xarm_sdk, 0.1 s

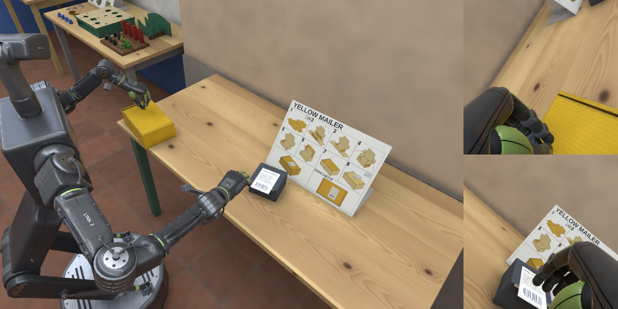R 528 -331 957, 43 26 -86, 75 42 50, 29, tips 15 25 124, 21 69 126, 4 69 125, -12 69 122, -27 71 109. L 402 293 961, 9 -3 -100, -90 43 -9, 0, tips 15 -41 124, 21 -51 125, 4 -49 125, -13 -51 121, -27 -53 109. Base. Camera 153 -961 1808, 36 63 -69, 87 -50 0
right.set_servo_cartesian([527.5, -331.4, 956.7, 149.7, -0.5, 119.6])
right.set_gripper_position(258)
right.move_thumb(15.2, 25.0, 124.4)
right.move_index(21.0, 69.0, 125.7)
right.move_middle(4.0, 69.2, 125.3)
right.move_ring(-12.2, 69.5, 121.7)
right.move_little(-27.3, 71.4, 109.3)
left.set_servo_cartesian([402.1, 292.9, 961.2, -174.6, 0.4, -115.5])
left.set_gripper_position(0)
left.move_thumb(14.6, -40.7, 124.0)
left.move_index(21.4, -50.7, 125.5)
left.move_middle(4.1, -49.2, 124.7)
left.move_ring(-12.6, -51.1, 121.5)
left.move_little(-27.2, -53.2, 109.3)
base.move(0.0, 0.0, 0.0)

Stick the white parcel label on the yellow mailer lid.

right.set_servo_cartesian([563.5, -339.8, 954.8, 141.9, 0.4, 120.6])
right.set_gripper_position(257)
right.move_thumb(15.3, 24.7, 124.4)
right.move_index(21.0, 69.2, 125.7)
right.move_middle(4.1, 68.5, 125.6)
right.move_little(-27.4, 71.4, 109.3)
left.set_servo_cartesian([402.2, 292.8, 961.1, -174.7, 0.4, -115.5])
left.move_thumb(15.0, -44.1, 123.0)
left.move_index(21.0, -48.0, 124.5)
left.move_middle(4.2, -48.3, 124.0)
left.move_ring(-12.6, -51.8, 121.5)
left.move_little(-27.2, -53.4, 109.3)
base.move(-0.1, 0.1, 0.0)
